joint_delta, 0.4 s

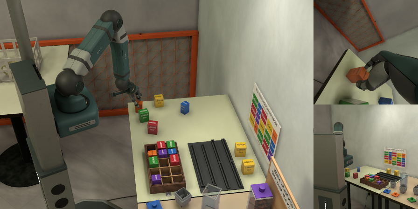R joints -32 58 121 -39 -28, 467 248 62, 25 -18 -95, 59 81 0, 27, tips 15 18 124, 15 76 125, 6 43 74. Torso joints 747. Base. Camera -216 -1348 1356, 36 71 -60, 89 -46 -2

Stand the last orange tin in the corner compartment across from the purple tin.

R500500500499500493t500505500i500496500m500500500 B500500500
